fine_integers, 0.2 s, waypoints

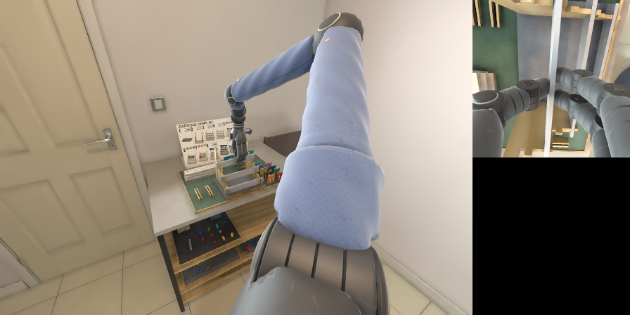R 500 -874 167, -1 1 -100, -82 57 1, 0, tips 0 -11 175, 15 11 177, -15 11 177. Base. Head -62 28. Camera 96 -90 654, 41 -77 -48, -88 -47 0
50022,-87360,16666,14583,-27803,-225,0,0,-1105,17541,1517,1099,17742,-1517,1089,17748,0,0,0,-10831,4949

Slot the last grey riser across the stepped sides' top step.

50080,-87557,15263,14495,-27638,-651,0,0,1301,16311,1517,-1096,16645,-1517,-1105,16651,-6,0,-7,-10817,4954
